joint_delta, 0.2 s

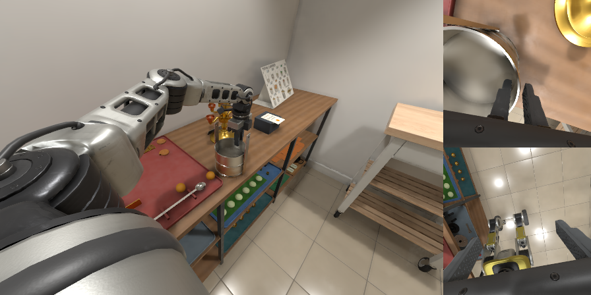R joints 152 34 -119 94 -41 99 -129, 370 -163 1253, 0 0 -100, 0 -100 0, 110. L joints 93 44 -113 53 -75 74 105, 555 409 903, 0 0 -100, 99 16 0, 18. Torso joints 427. Base. Head 45 38. Camera 101 61 1313, 56 56 -62, 71 -71 0

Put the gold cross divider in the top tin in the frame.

L528513502522496523508500 B500500500 E500500
